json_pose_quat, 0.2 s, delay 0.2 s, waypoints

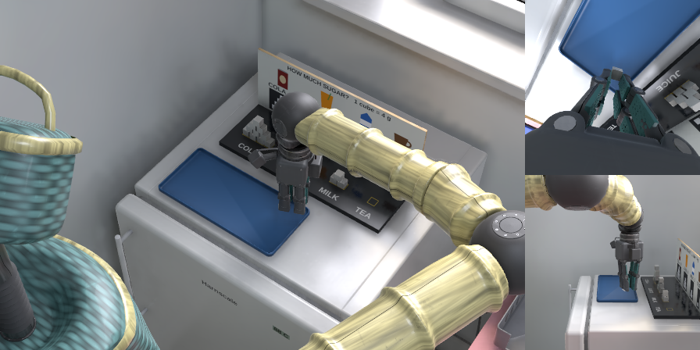R 684 23 910, 0 0 -100, 92 38 0, 16. Base. Camera -217 -559 2236, 53 38 -76, 59 -81 0
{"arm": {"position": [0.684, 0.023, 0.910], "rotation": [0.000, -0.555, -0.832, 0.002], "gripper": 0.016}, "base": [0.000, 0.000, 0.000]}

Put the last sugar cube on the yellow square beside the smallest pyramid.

{"arm": {"position": [0.751, -0.052, 0.910], "rotation": [-0.003, -0.652, -0.758, 0.003], "gripper": 0.014}, "base": [0.000, 0.000, 0.001]}
